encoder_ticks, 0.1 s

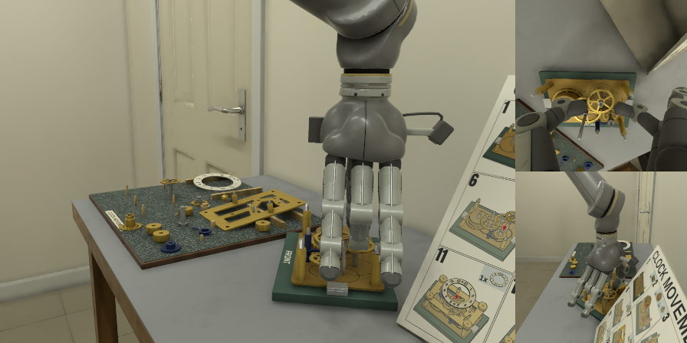R joints -39 69 -62 99 52 71 59, 620 -34 62, 0 0 -100, -62 -79 0, 45, tips 0 -35 158, 30 120 161, 0 33 160, -30 122 159. Torso joints 878. Base. Camera 267 -438 267, 45 86 -22, 89 -46 1
1601,2834,1348,3179,2635,2854,2719,45,0,-35,158,30,120,161,0,33,160,-30,122,159,878,0,0,2048

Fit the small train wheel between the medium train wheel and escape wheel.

1586,2801,1326,3179,2589,2881,2734,45,0,-35,158,30,125,157,0,33,160,-30,124,158,878,0,0,2048
